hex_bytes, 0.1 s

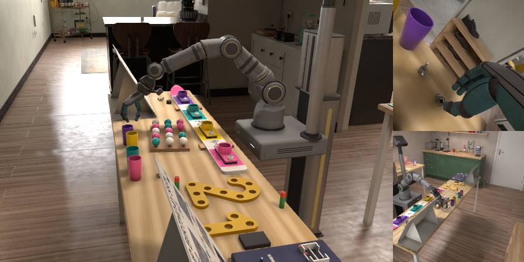R -252 538 1496, -2 100 0, -91 -2 -41, 23, tips 13 21 105, 17 58 106, 4 57 106. Base. Camera 589, 1 36 93, 100 -2 0

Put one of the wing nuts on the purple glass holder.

801800864800800800B57800800800800800800800800800800800800
